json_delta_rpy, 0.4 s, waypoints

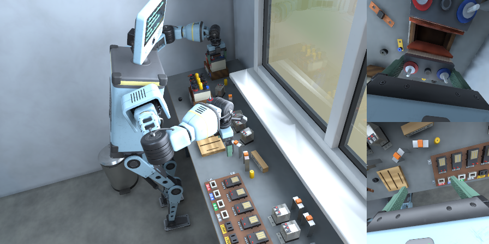R 333 -435 204, 0 1 -100, 0 -100 -1, 110. L 570 403 126, 0 0 -100, 100 0 0, 100. Base. Camera 96 -1275 1113, 7 76 -65, 96 -22 -15

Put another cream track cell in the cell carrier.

{"right": {"position": {"x": -0.8, "y": -0.7, "z": 0.5}, "rotation": {"roll": 0.0, "pitch": -0.1, "yaw": 0.0}}, "left": {"position": {"x": -0.7, "y": -0.3, "z": -11.0}, "rotation": {"roll": 0.0, "pitch": -0.1, "yaw": 0.0}, "grip": 0.82}, "base": {"forward": 0.0, "left": -0.2, "turn_left": 0.0}}
